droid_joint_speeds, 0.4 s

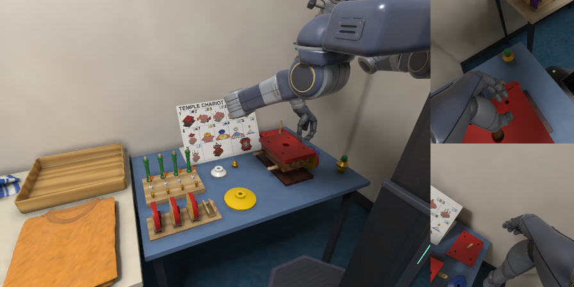R joints 21 84 -39 90 44 -116 37, 544 -144 476, 0 0 -100, 100 0 0, 96, tips 15 -12 123, 21 106 124, 4 106 125, -13 107 122, -28 104 102. L joints 11 62 -84 80 82 -78 -21, 363 -52 145, -25 30 -92, 7 95 29, 26, tips 15 -26 125, 24 -67 125, 6 -67 125, -10 -40 66, -21 -39 60. Torso joints 657. Base. Camera -338 617 625, 82 -30 -49, -35 -94 -2

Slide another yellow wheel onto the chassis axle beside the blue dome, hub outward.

[0.00, -0.01, 0.00, 0.00, 0.00, 0.00, 0.00, 0.00, 0.000, 0.000, 0.000, 0.000, 0.000, 0.000, 0.000, 0.000, 0.000, 0.000, 0.000, 0.000, 0.000, 0.000, 0.000, 0.98, -0.17, -0.22, 0.55, 0.00, -0.10, -0.36, 0.73, 0.000, 0.000, 0.000, 0.000, 0.000, 0.000, 0.000, 0.000, 0.000, 0.000, 0.000, 0.000, 0.000, 0.000, 0.000, 0.002, 0.000, 0.000, 0.000]
